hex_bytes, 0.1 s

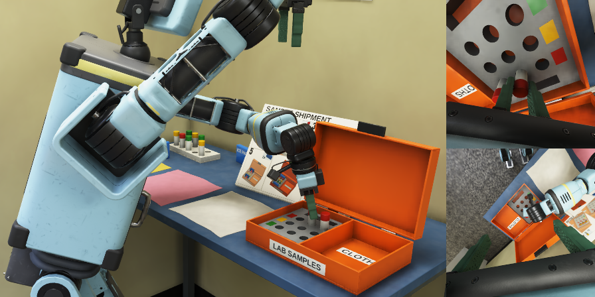R 155 102 1254, 0 100 0, -15 0 99, 110. L 252 562 1318, 25 97 -1, 6 0 100, 24. Base. Camera 636, 1 28 96, 100 -2 0

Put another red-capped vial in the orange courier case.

800800800800800800000800800800800800800B20800800800
